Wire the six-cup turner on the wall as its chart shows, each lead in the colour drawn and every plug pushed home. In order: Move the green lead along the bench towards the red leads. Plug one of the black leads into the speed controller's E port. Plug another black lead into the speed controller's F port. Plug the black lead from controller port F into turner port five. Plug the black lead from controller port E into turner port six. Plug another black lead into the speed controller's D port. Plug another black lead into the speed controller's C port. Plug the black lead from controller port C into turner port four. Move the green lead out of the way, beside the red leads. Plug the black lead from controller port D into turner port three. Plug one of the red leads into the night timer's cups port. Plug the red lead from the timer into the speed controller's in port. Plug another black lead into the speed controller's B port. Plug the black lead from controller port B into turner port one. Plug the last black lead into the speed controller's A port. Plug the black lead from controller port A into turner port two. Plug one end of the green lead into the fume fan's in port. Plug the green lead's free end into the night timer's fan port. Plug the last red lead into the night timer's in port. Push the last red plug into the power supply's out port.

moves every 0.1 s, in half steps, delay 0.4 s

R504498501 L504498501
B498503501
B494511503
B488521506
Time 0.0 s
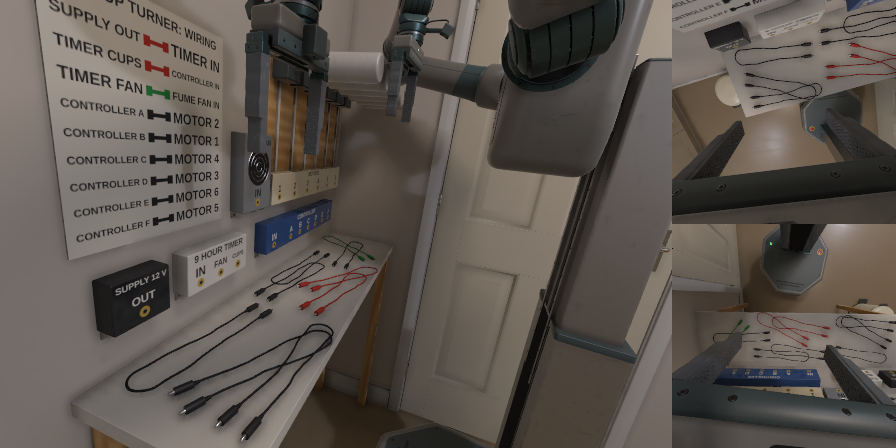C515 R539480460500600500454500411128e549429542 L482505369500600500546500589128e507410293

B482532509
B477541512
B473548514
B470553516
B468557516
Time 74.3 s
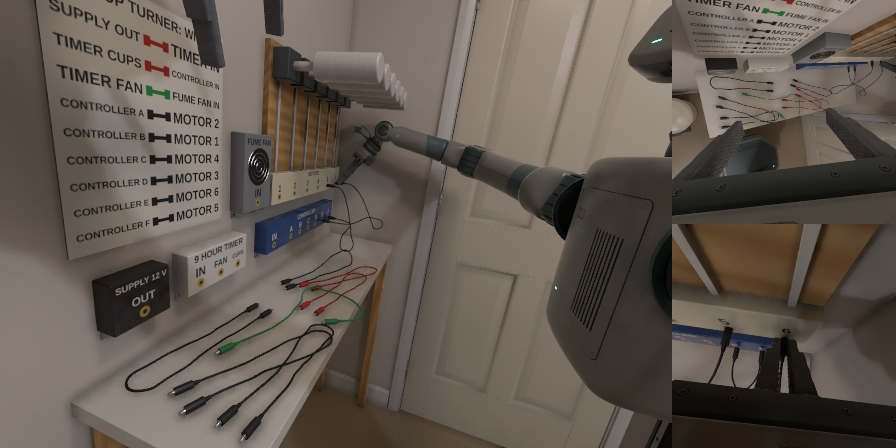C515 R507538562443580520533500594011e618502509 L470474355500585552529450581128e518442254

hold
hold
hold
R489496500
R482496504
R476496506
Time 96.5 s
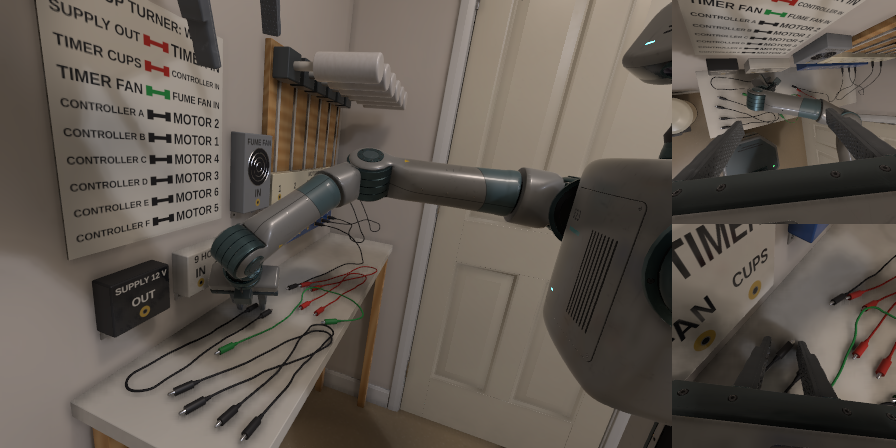C515 R460598414493575565599500511040e522514424 L469474354500585552529450581128e518442254

hold
hold
R518476496500498500500
R536454489500492500500
R559424489499480502500
R575406497498470499500
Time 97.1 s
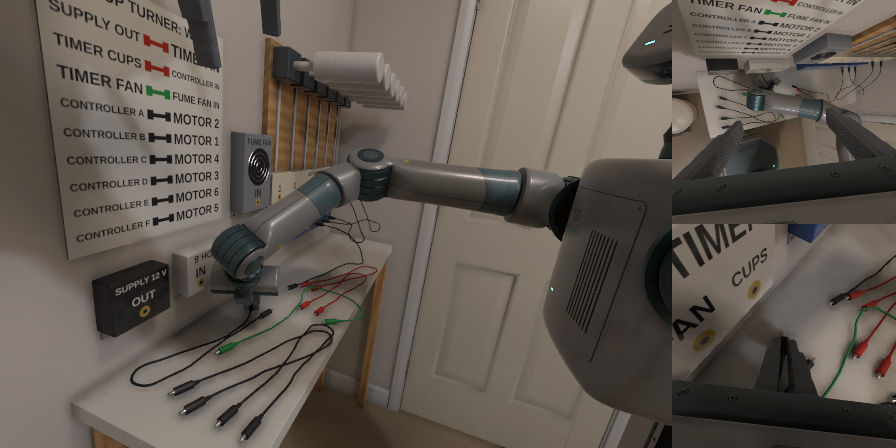C515 R460598414493575565599500511011e522514424 L469474354500585552529450581128e518442254

R578396532498462499500
R569396569499460497500e566396619
R557408603501458498500
R550420622501458498500
R548440634501458498500
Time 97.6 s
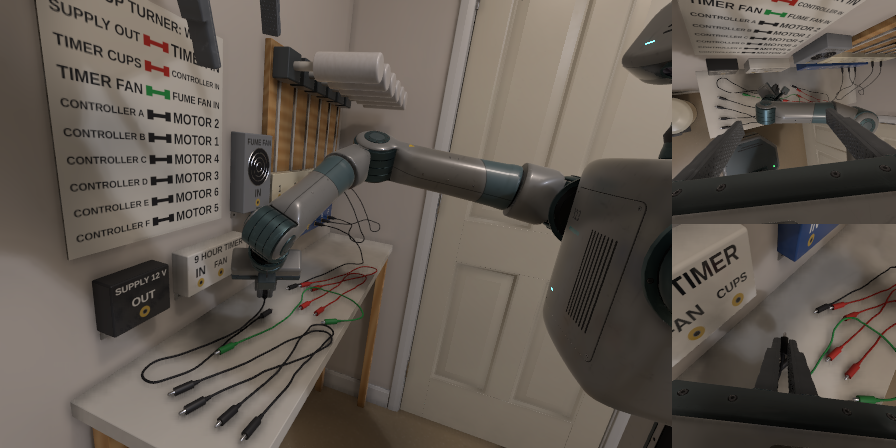C515 R469586412484575564597501523011e524504432 L469474354500585552529450581128e518442254

R550458641500458500500
R551476643500458500500e643484653
R550488645500458500500e655498644
R551494643501460498500e664512635
R551498643500460500500e676526624
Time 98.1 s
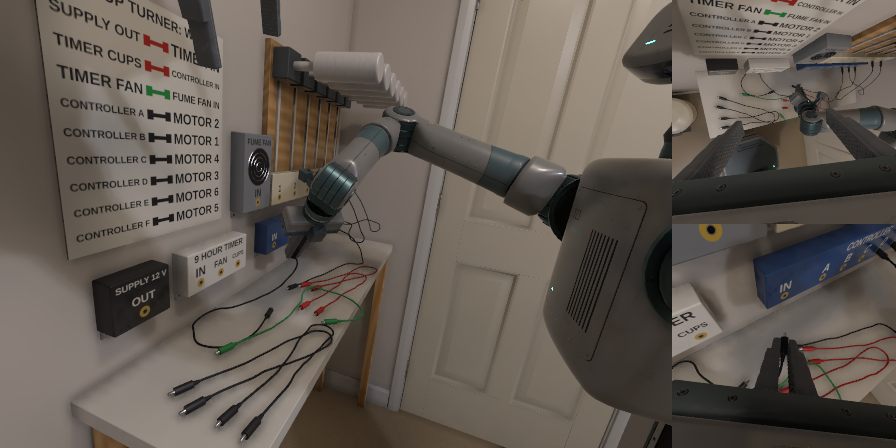C515 R480569435466576556585500552011e542485460 L469474354500585552529450581128e518442254

R551500643500460500500e684536610
R549502643500460500500
R550504641500460500500e687574582
R544504639499460502500e676574561
R530510630499464502500e642576542
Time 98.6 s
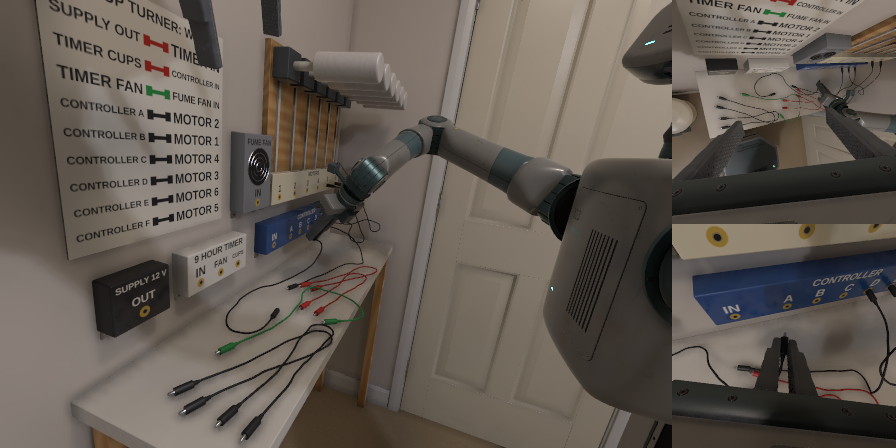C515 R491567468450576542564500577011e583486496 L469474354500585552529450581128e518442254

R510512614501470503500e596560523
R485518584502480501500
R468520554502488501500
R469514527
hold
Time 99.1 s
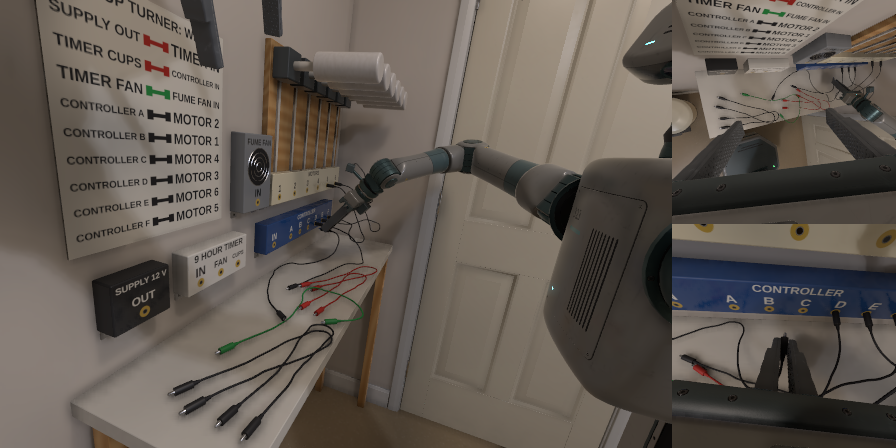C515 R498569494441576527542501591011e613498507 L470474355500585552529450581128e518442254

hold
hold
hold
hold
hold
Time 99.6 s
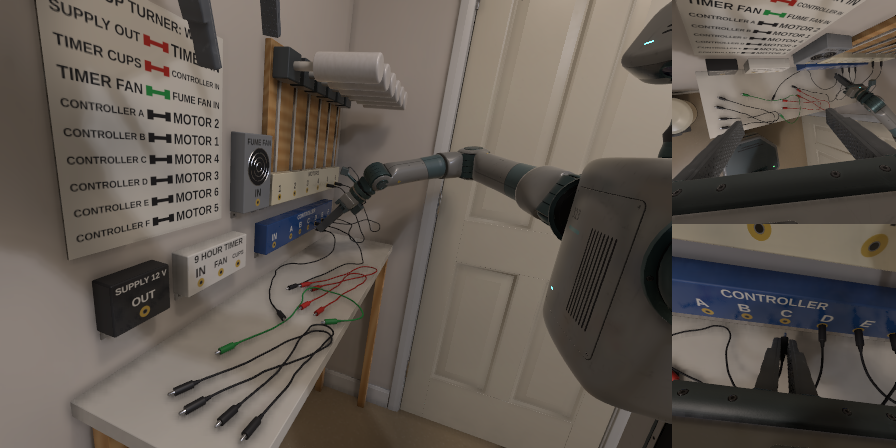C515 R494572504439576523536500593011e616503508 L469474355500585552529450582128e518442254

hold
R500498494
hold
hold
R499498496
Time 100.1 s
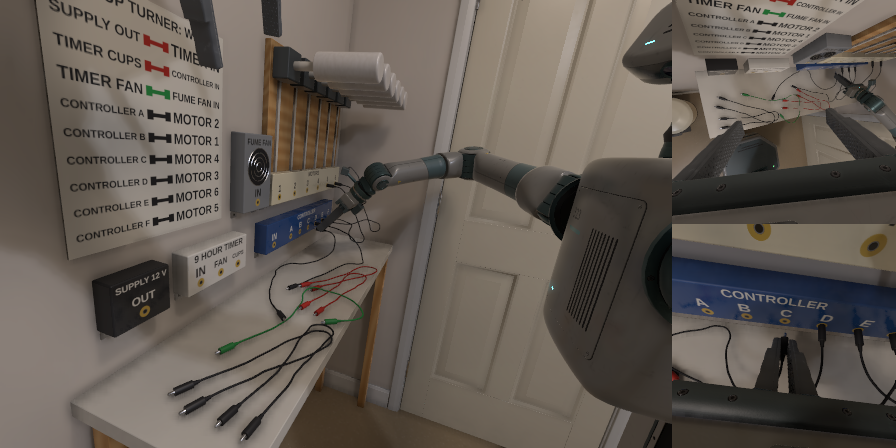C515 R494572504439576523536500593011e616503508 L469474355500585552529450582128e518442254

hold
hold
hold
R493494502500498500500
R483494505500496500500
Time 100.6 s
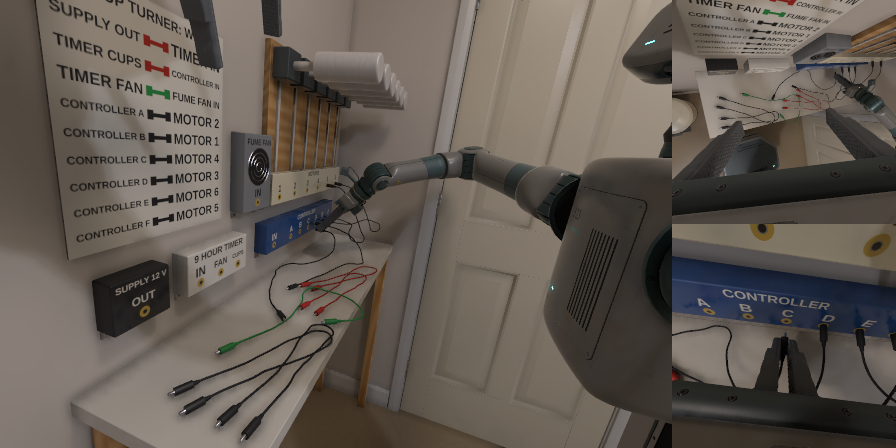C515 R494572503439576523536500593011e616503508 L469474355500585552529450582128e518442254

R478494507
R476496508
R476496508
R473496510
R471496509
R469496508e465488492
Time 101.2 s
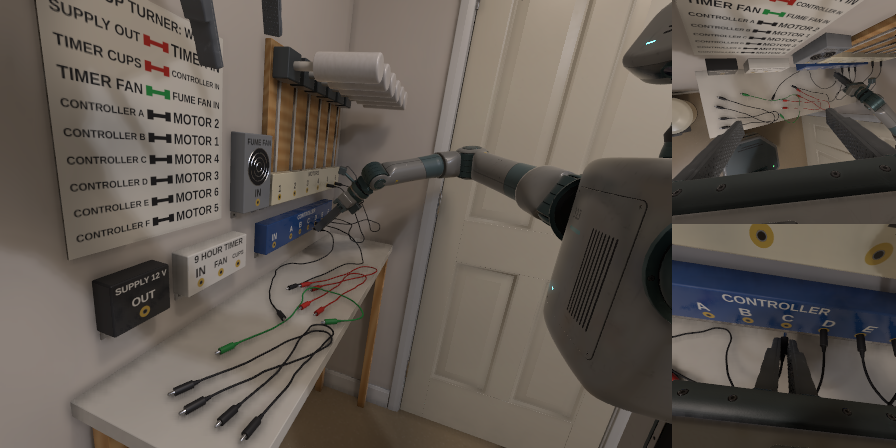C515 R491572504439576522534501594011e613503508 L469474355500585552529450582128e518442254

R471496509e469492493
R478496507
R495496502
R505496498
R508496496
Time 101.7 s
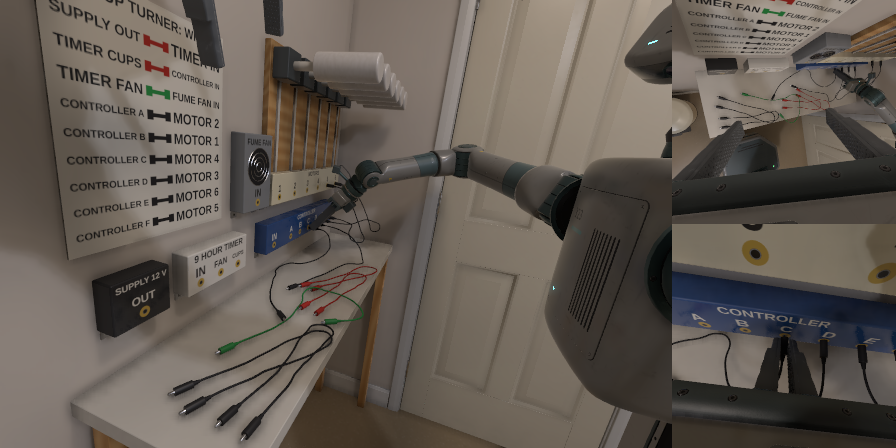C515 R487572506440577521534501594011e609502507 L470474354500585552529450581128e518442254

hold
hold
hold
hold
hold
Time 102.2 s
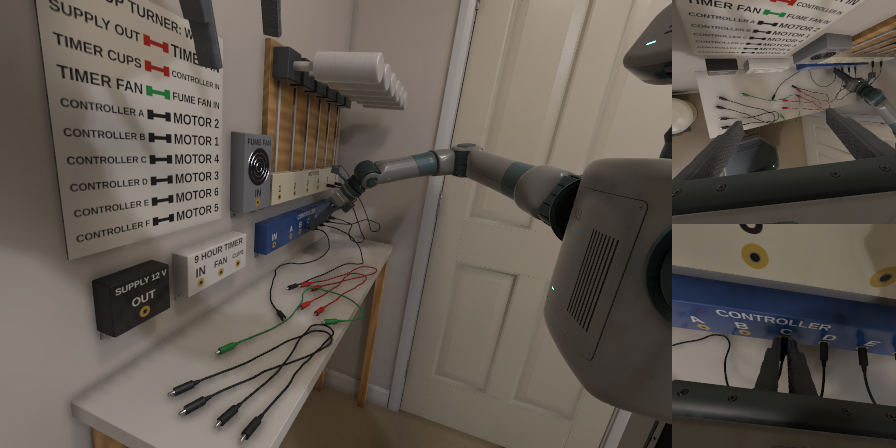C515 R486572506439576522534500594011e609501507 L469474355500585552529450582128e518442254

R501496496
R501498498500500500512
hold
hold
hold
R505494498
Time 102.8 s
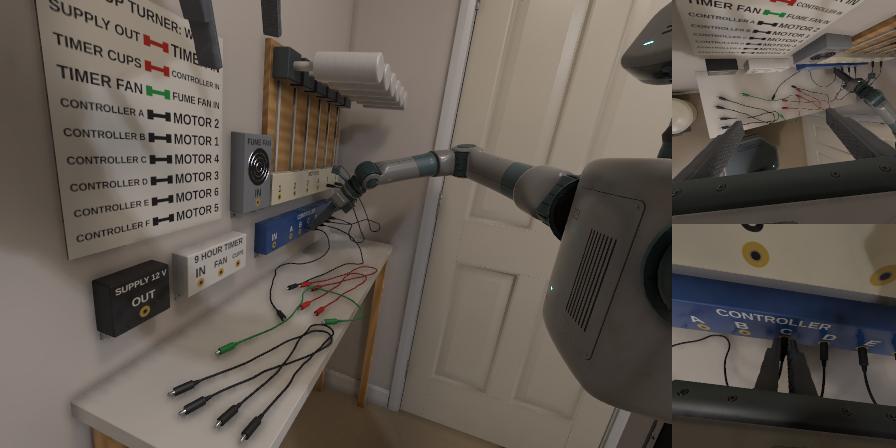C515 R486572506439576522534500594011e610502507 L469474355500585552529450582128e518442254

R530472487500496500500
R556446475500488500500
R567414460502470501500
R558398444501450503500e582488504
R528406416501436503500
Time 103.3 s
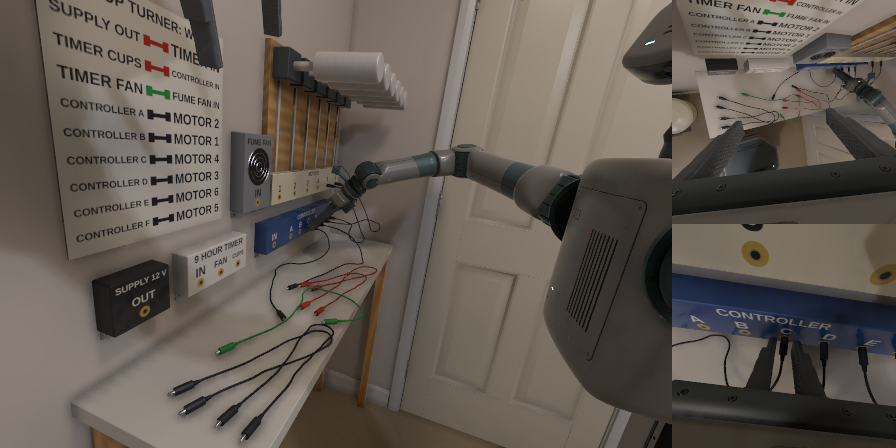C515 R487572506439576522534500594023e610502507 L469474355500585552529450582128e518442254

R498430387499430502518
R475460362499428502500
R466480346499428502500e443486494
R463490336499428504500e427484491
R466494333497428503500e415488489
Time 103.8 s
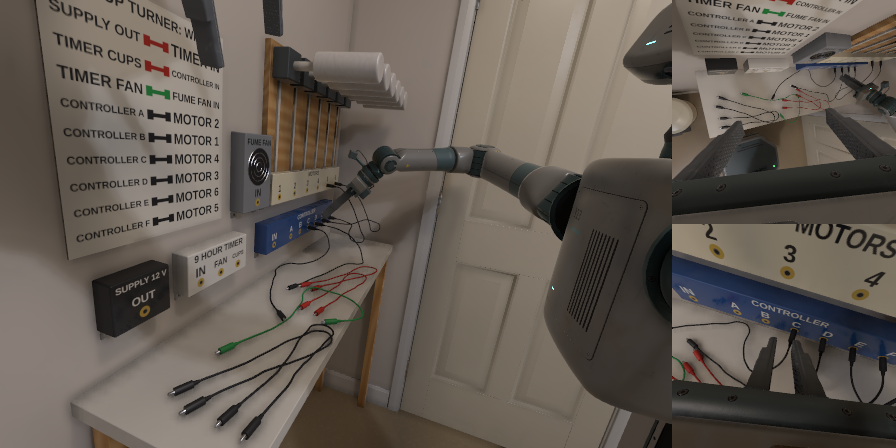C515 R497557498434575508512500599023e625500509 L470474355500585552529450581128e518442254

R466496333497428503500e404494485
R467500335497426503500e390502480
R467514342497426503500
R469530349497428503500
R474560363497428503500
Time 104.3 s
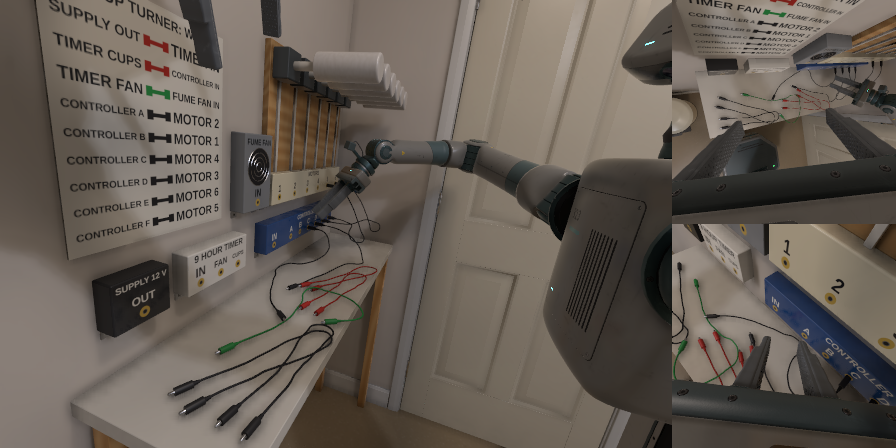C515 R491552467438574475462500592041e615497507 L469474355500585552529450582128e518442254

R479584376495428502500
R481604387495430502500
R481610393495432502500
R485608405497438503500e382580437
R488600421497448501500
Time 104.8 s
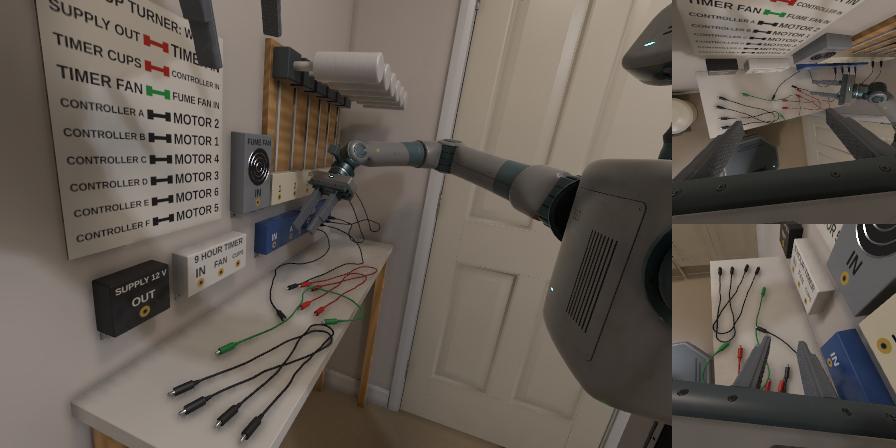C515 R484556435459573446420500560041e591501502 L469474354500585552529450582128e518442254

R492588444499464502500
R497574467499478502500
R501548485
R502524494
hold
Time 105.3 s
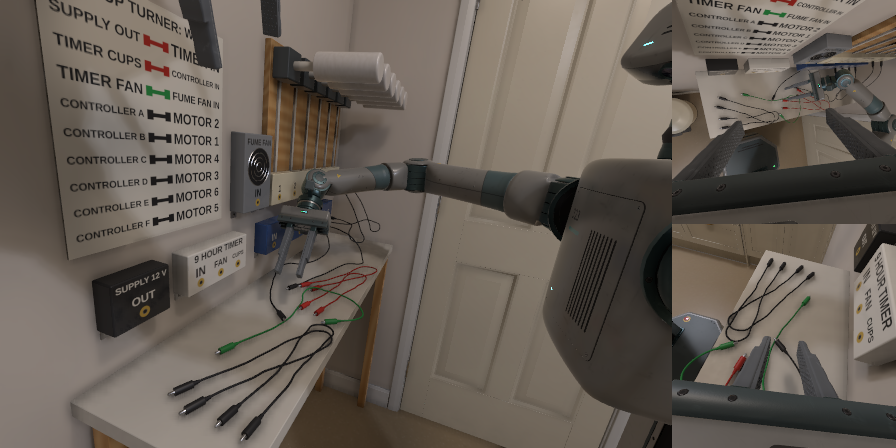C515 R479581413491571430401501514041e563520489 L469474354500585552529450582128e518442254

hold
hold
hold
hold
R504498501
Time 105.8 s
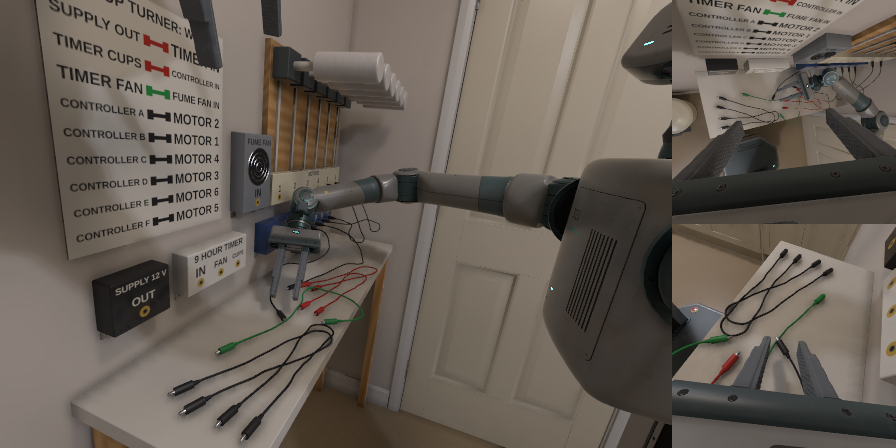C515 R479589410495571429400500507041e561524487 L469474354500585552529450581128e518442254

R503496503
hold
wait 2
R503518480
R502536465500498500500
R503548463
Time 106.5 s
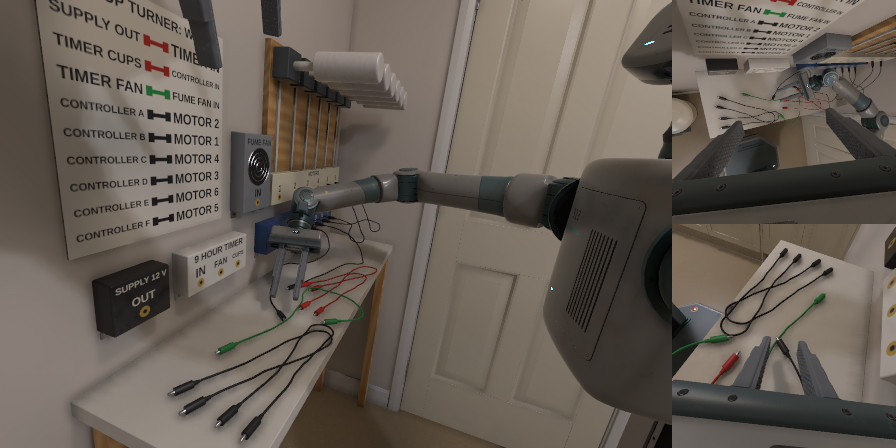C515 R479589410495571429400500507041e561524487 L469474354500585552529450581128e518442254

R501544475
R500530489
R499514497
hold
R500498500
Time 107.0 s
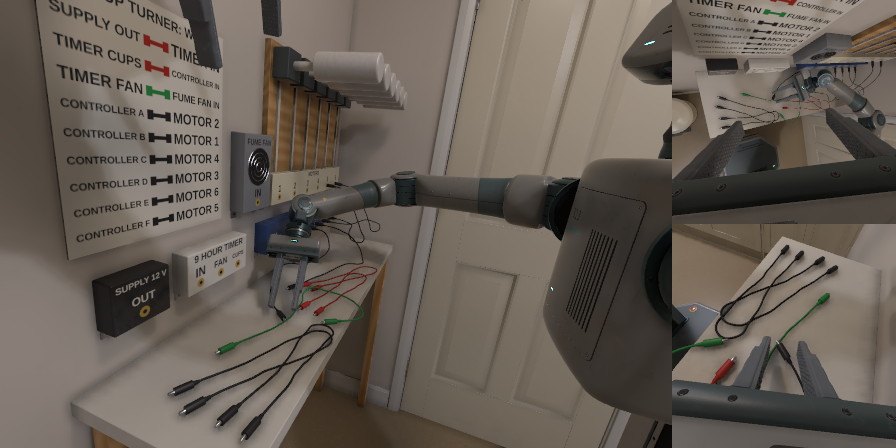C515 R479595405496571429400500506041e559528485 L469474354500585552529450581128e518442254

hold
R501498498500500500460
hold
hold
hold
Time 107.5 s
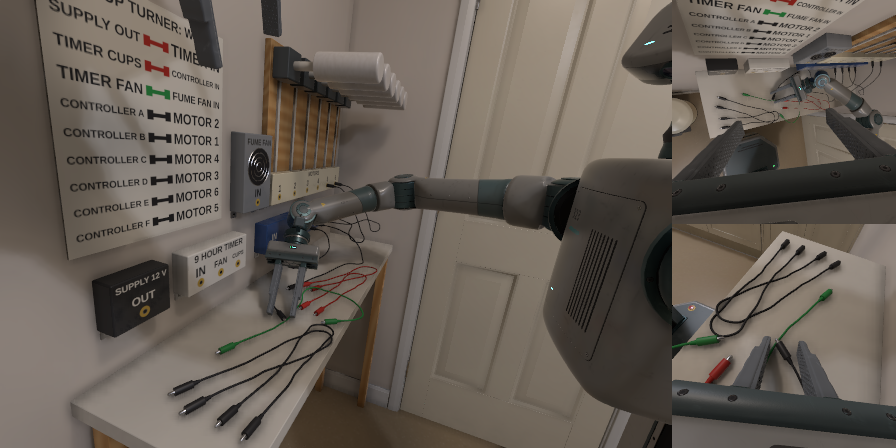C515 R479597405496571429400500506041e558529484 L469474354500585552529450581128e518442254

hold
hold
hold
hold
hold
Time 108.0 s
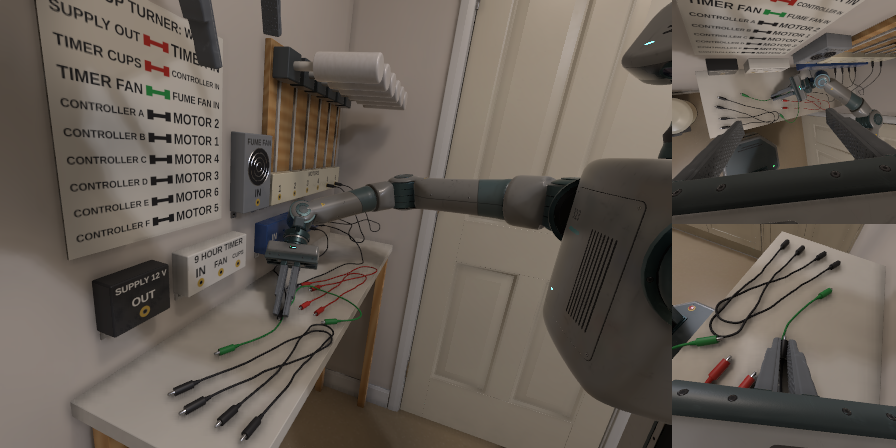C515 R478597405496571429400500506011e558529484 L469474354500585552529450581128e518442254

hold
hold
R515498495
R529498491
R538496488
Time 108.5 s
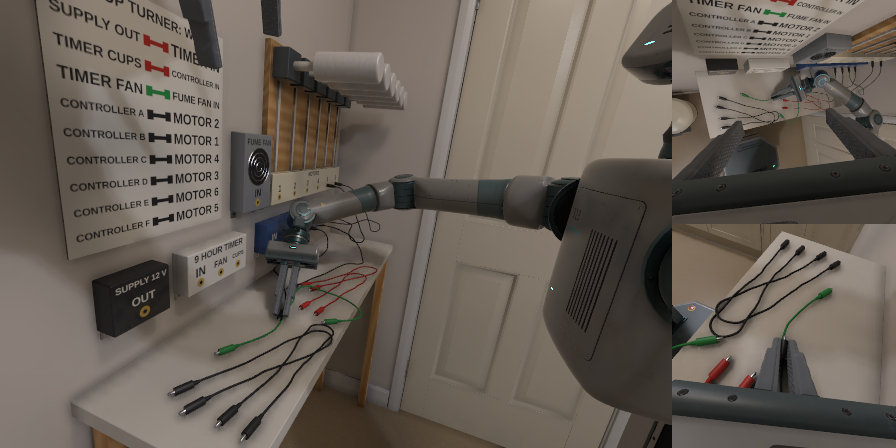C515 R478597405496571429400500506011e558529484 L469474354500585552529450581128e518442254

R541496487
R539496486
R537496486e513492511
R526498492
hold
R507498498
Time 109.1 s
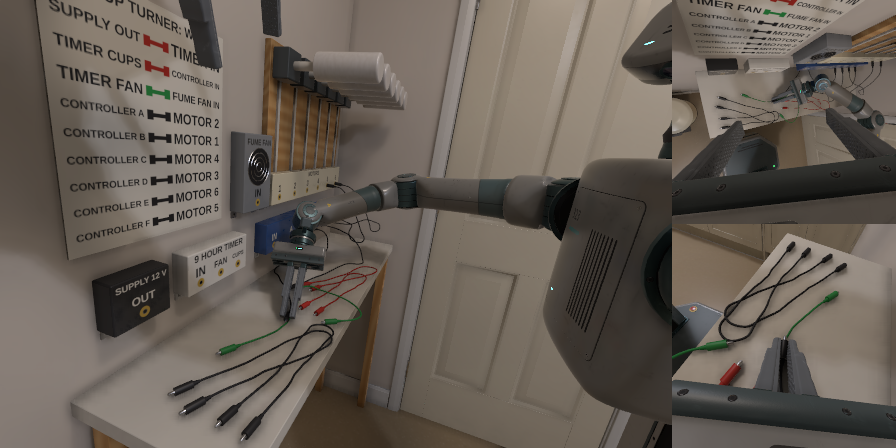C515 R483597403495571429400500507011e561529487 L469474354500585552529450581128e518442254

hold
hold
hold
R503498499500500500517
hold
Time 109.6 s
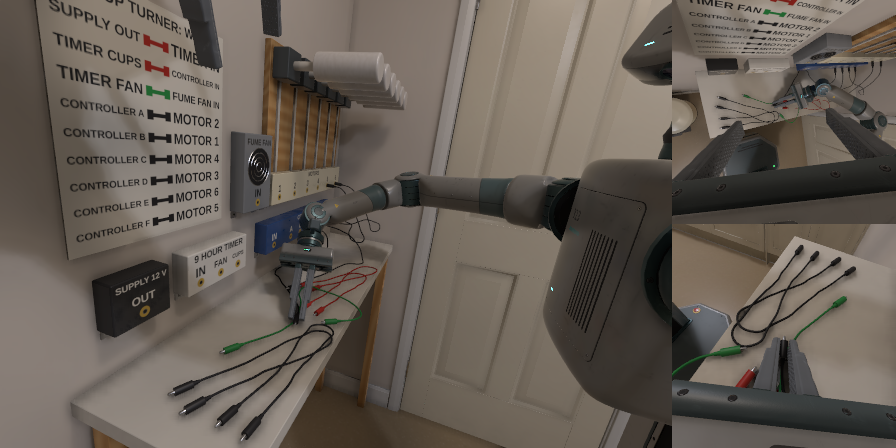C515 R488597402496571429400500506011e563527489 L469474354500585552529450581128e518442254

hold
hold
R501484503
R502458507
R503444522
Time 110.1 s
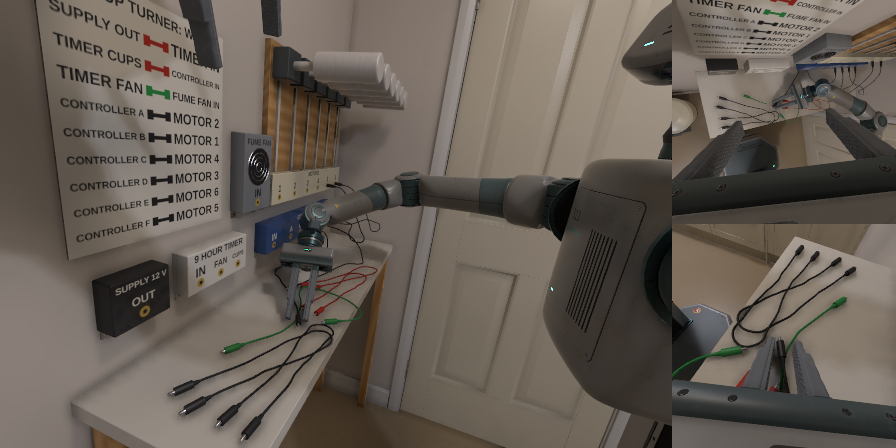C515 R488597402496571429400500506028e563527489 L469474354500585552529450581128e518442254

R507450541500500500497
R508468554
R508488556
R505498544500498500500
hold
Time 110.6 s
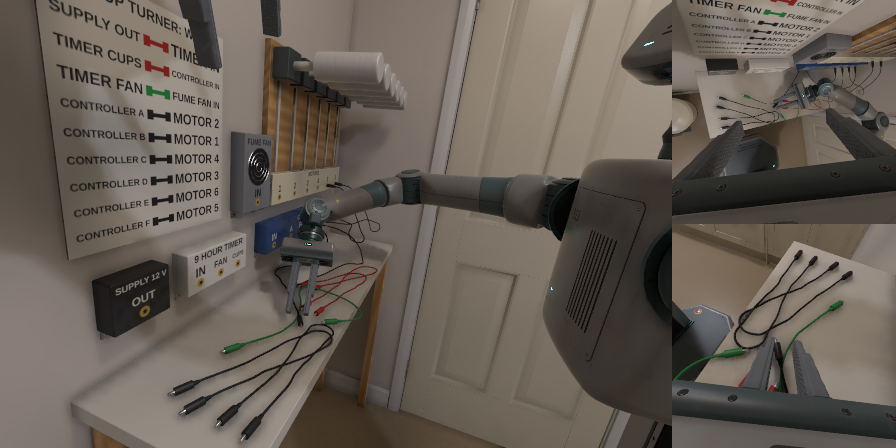C515 R488592403496571429400500506028e564525490 L469474354500585552529450581128e518442254

hold
hold
hold
hold
R504506478500488500503
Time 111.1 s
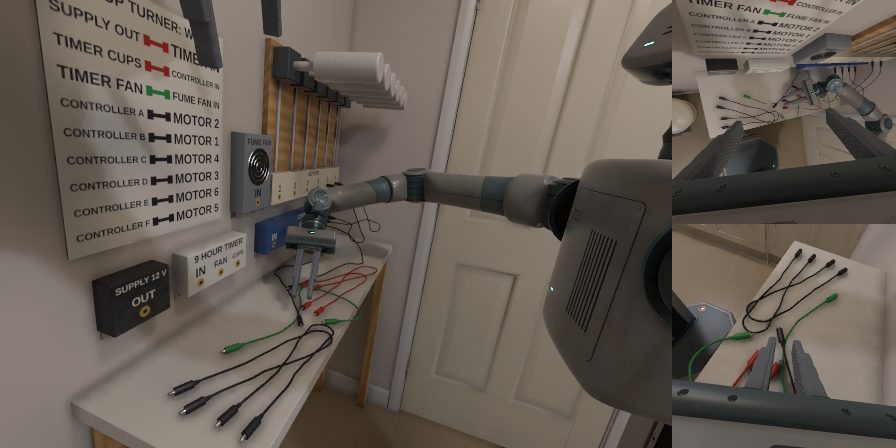C515 R489589413496571429400500506025e569524493 L469474355500585552529450581128e518442254

R505514457500478500500e453512466
R506524443500470500500e440518455
R504530446500470500500e442520454
R505536462500478500500
R504536478
R505526493
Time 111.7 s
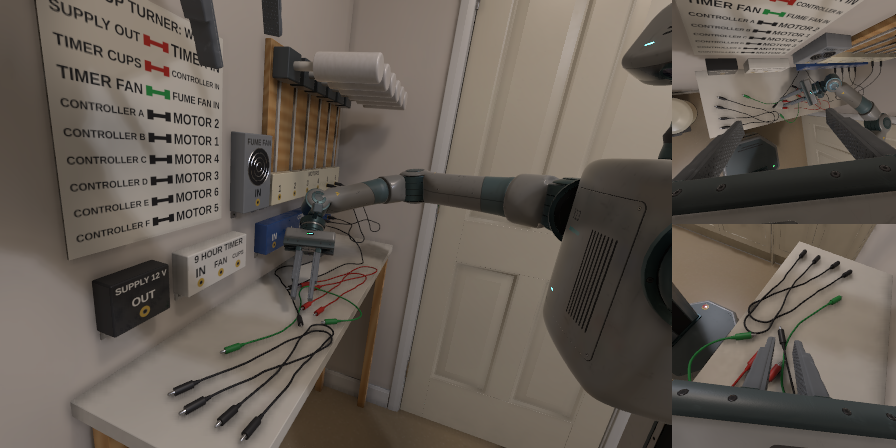C515 R489590410500571429400500500028e566525491 L470474355500585552529450582128e518442254

R503514499
hold
hold
hold
R503498499500500500472
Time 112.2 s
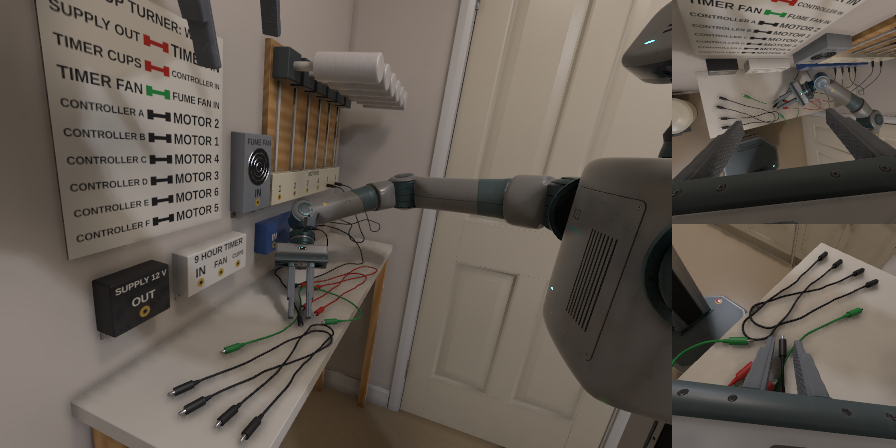C515 R490597403510570430401500486028e558529485 L469474354500585552529450581128e518442254

hold
hold
hold
hold
hold
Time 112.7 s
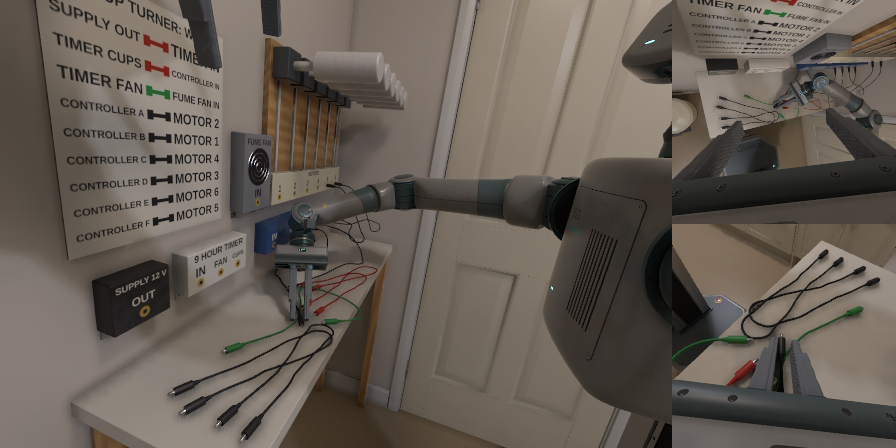C515 R490598403510570430401500486011e558530484 L469474354500585552529450581128e518442254

R502470501500504500500
R501438503500512500500
R502404513501530503500
R504386529499548502500e571426557
R511390565500560500500
R516404599498566499500
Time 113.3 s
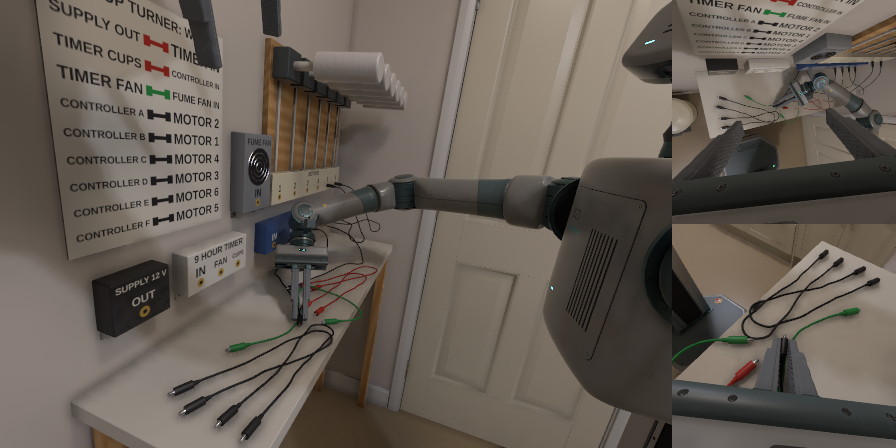C515 R490597403510570430401500486011e559529485 L469474354500585552529450581128e518442254

R520420624498570499500
R521428637498570499500
R524432642498570499500e644454549
R523434644500570500500e638454536
R524438647500570500500
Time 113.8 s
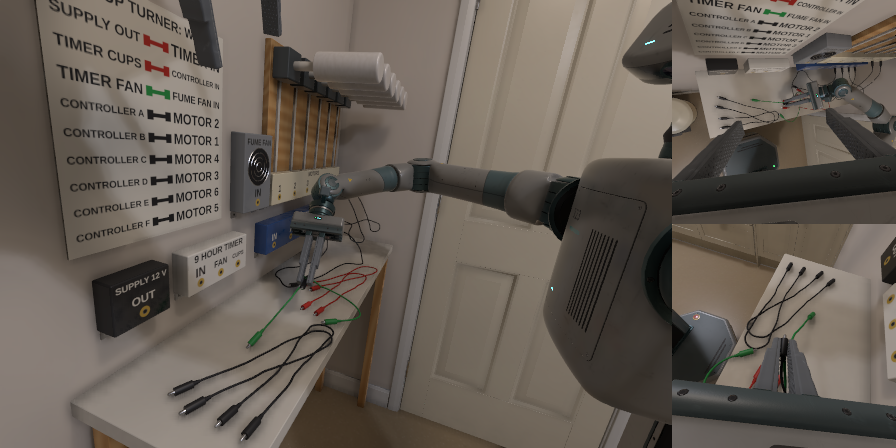C515 R491575414483571432403500524011e581513500 L469474354500585552529450581128e518442254

R524440647500570500500
R524442649500570500500
R524442649500572500500
R524444649500572500500e588490504
R524442649502572501500e574492501
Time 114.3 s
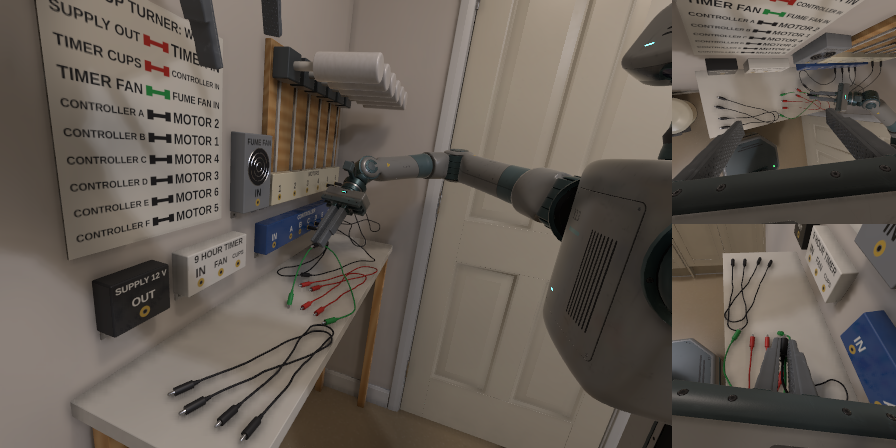C515 R495563442454570446424500565011e606505507 L469474355500585552529450581128e518443254

R525440649502572501500e562492499
R526438647502572501500
R526438647500572500500
R523440644501570498500
R511448636501564498500
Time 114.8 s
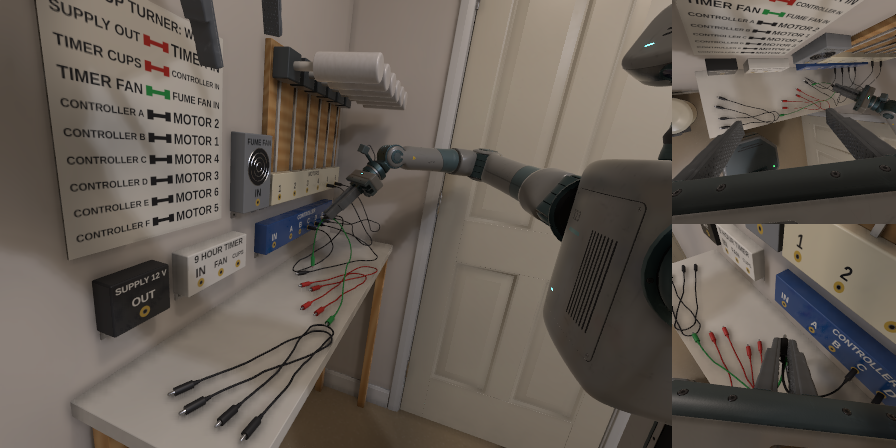C515 R500551473433570476467501594011e628503509 L469474355500585552529450581128e518442254

R495462621503556499500
R474484591503538499500e460474499
R460502558502522501500
R465506528502510501500
R480504510
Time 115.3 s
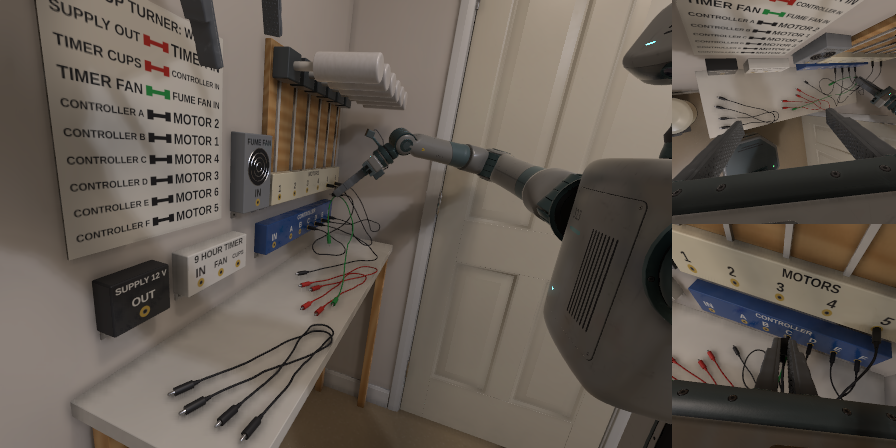C515 R504539504430570511516501599011e635503509 L470474355500585552529450582128e518442254

hold
hold
hold
hold
hold
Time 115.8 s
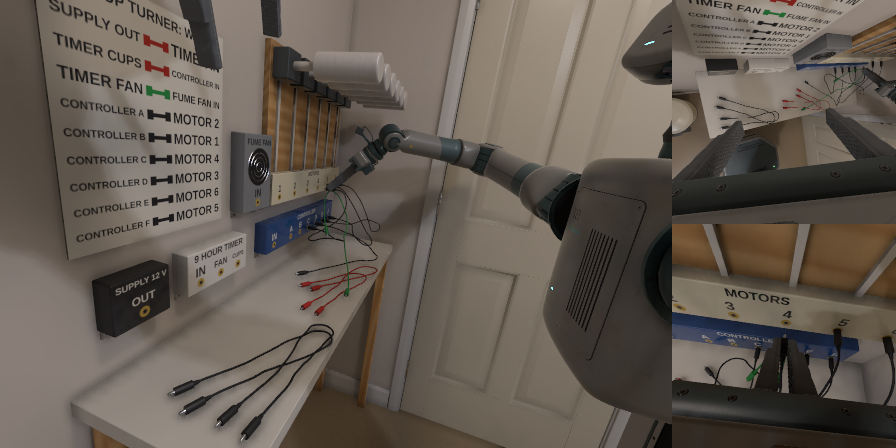C515 R498538517433571523534501594011e628499508 L469474355500585552529450582128e518442254

hold
R501496496
R502496494
hold
hold
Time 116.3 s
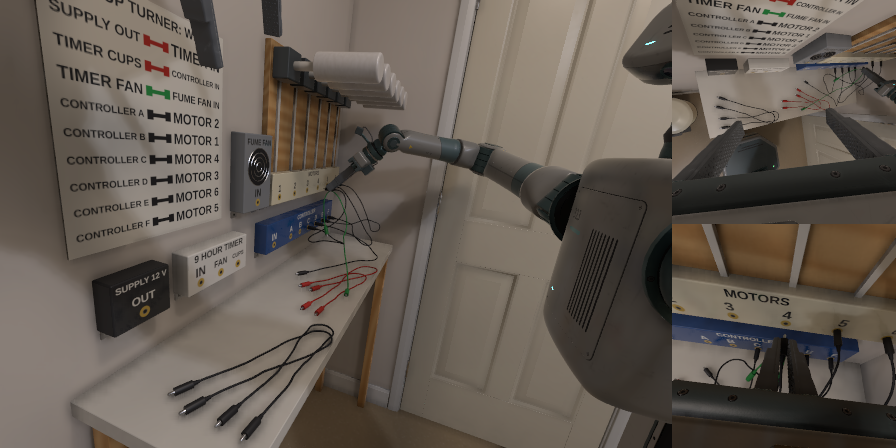C515 R498538517433570524534500594011e628499508 L469474355500585552529450582128e518442254

hold
R491496501502502501500
R482496504
R476496506
R476496506
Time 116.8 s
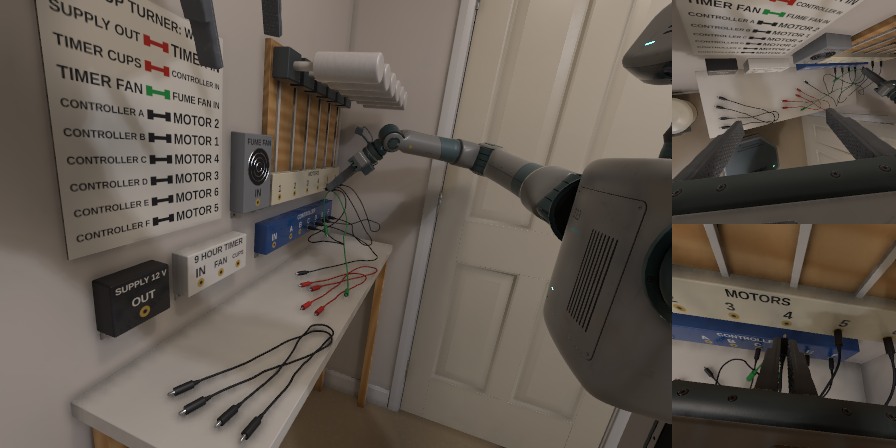C515 R498538517433570524534500594011e628499508 L469474355500585552529450582128e518442254

R476496508
R474496508501500503500
R471496509
R469498508
R471498509
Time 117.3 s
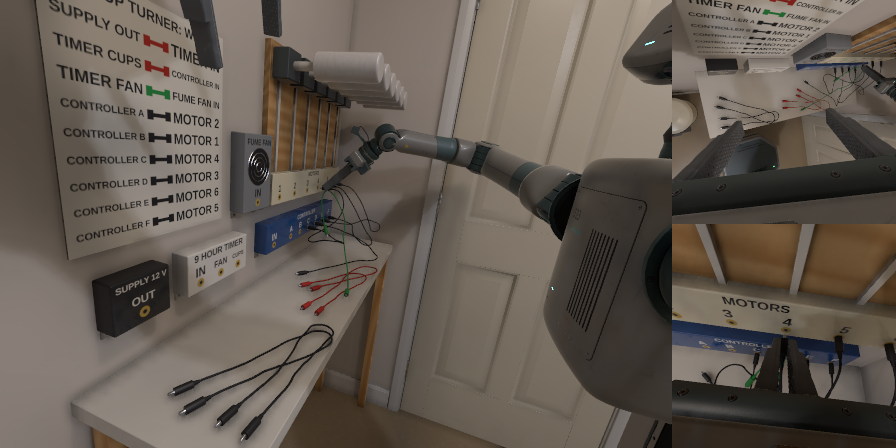C515 R495538518433570525534500594011e624498508 L469474355500585552529450582128e518442254

R478498507
R496496501
R505496498
R508496496
hold
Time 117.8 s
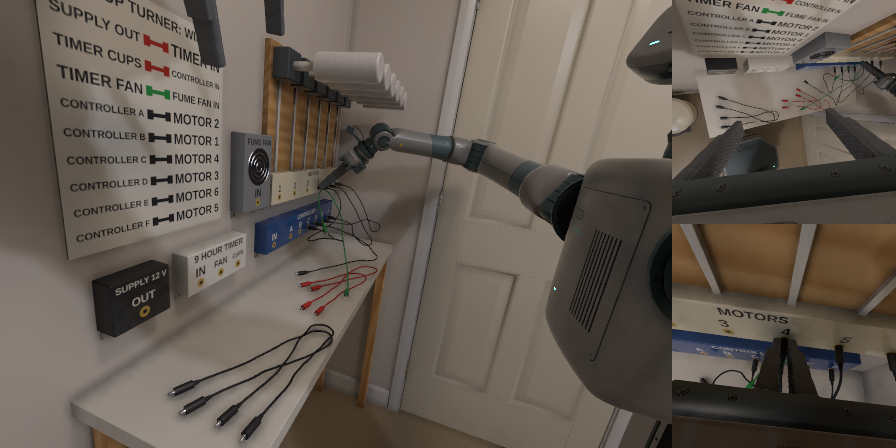C515 R491538520434571524534500594011e620497508 L470474355500585552530450581128e518442254

hold
hold
hold
hold
R501496496
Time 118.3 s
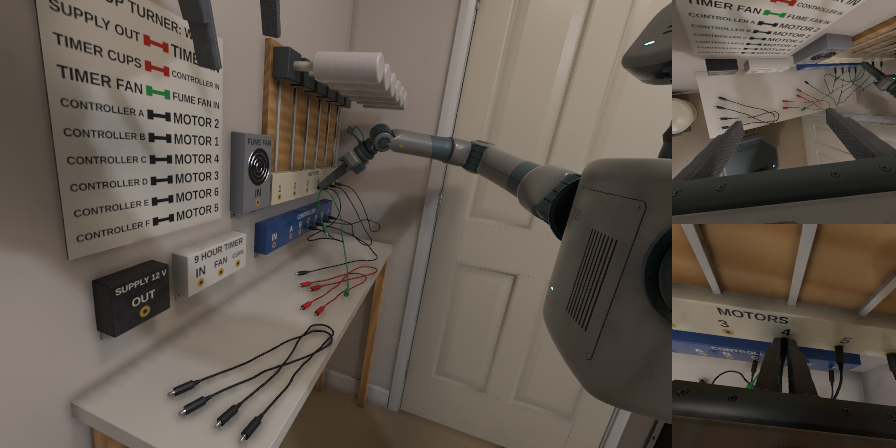C515 R491538520433570525534500594011e621498508 L469474355500585552529450582128e518442254

R499498496500500500512
Re492488497
hold
hold
hold
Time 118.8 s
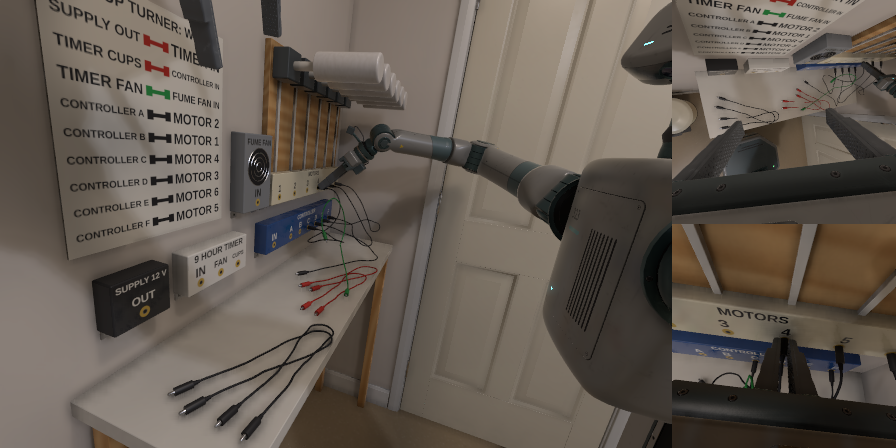C515 R491538520432569525534500594011e622498508 L469474355500585552529450582128e518442254

hold
hold
hold
hold
hold
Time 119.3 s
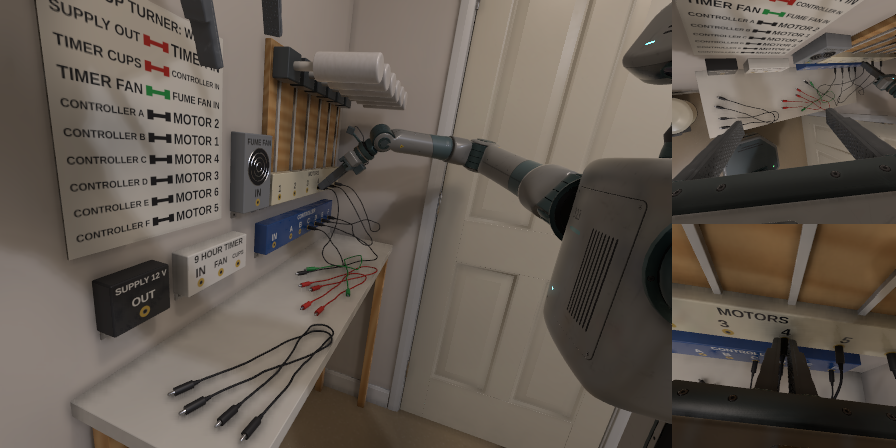C515 R491538520432569525535500594020e621496508 L469474355500585552529450582128e518442254

R505494498
R518482492
R537468486
R555450477
R566444468
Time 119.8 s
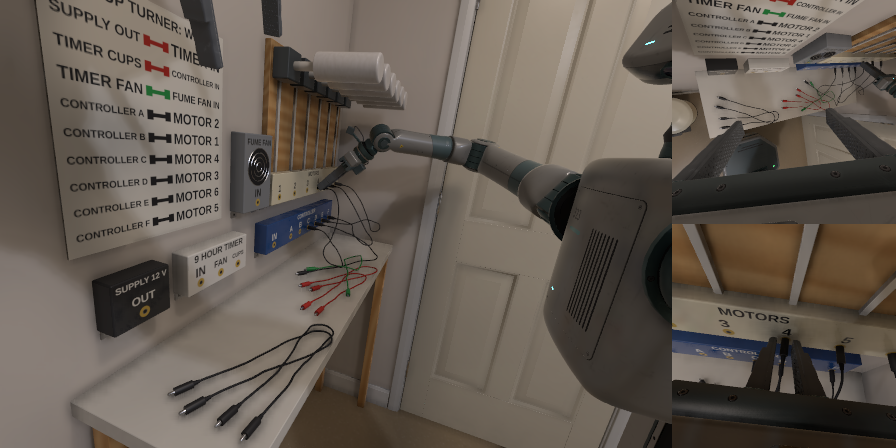C515 R491538519433569525534500594023e621496508 L469474355500585552529450582128e518442254

R565450455
R558464444
R544480441
R532492446
R520496462
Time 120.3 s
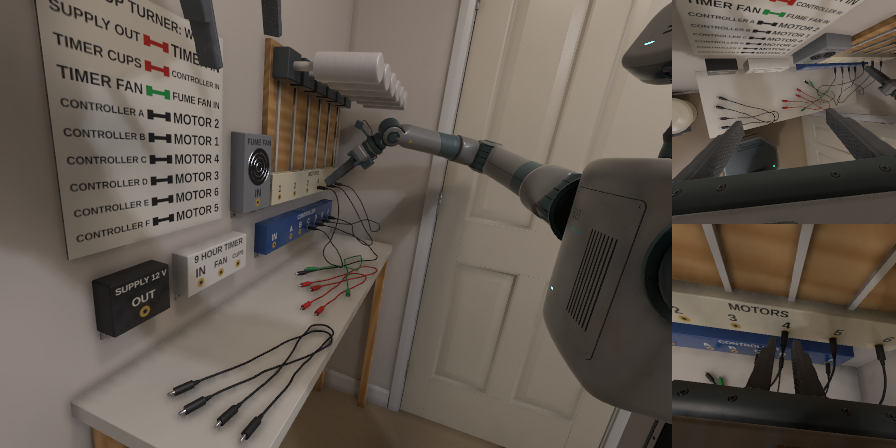C515 R500531516432569525535500594023e630497508 L470474355500585552529450581128e518442254

hold
hold
hold
hold
R514524486499516497500
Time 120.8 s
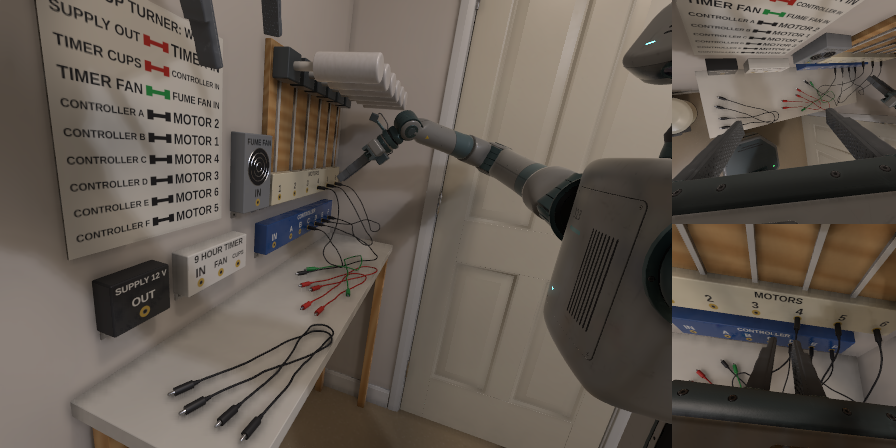C515 R507527506432569525535500594023e634498508 L469474355500585552529450582128e518442254

R528554474499532497500
R550582454498550495500e472494501
R568590439498560495500e458486500
R586586426498568495500e436472496
R594580421495570496500
